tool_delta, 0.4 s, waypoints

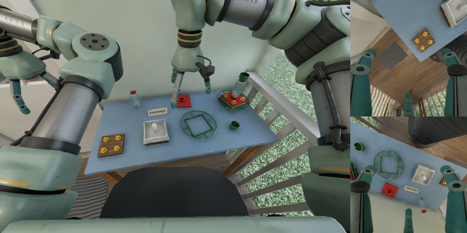R 36 259 346, 0 100 0, -100 0 -1, 142, tips 0 -82 147, 71 41 147, -71 41 147. L -442 278 338, 0 100 0, 100 0 1, 142, tips 0 82 147, 71 -41 147, -71 -41 147. Base. Camera 598, 0 75 66, 100 0 0

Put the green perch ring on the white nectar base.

R501501499500500500500 L499499500500500500500 B537477536
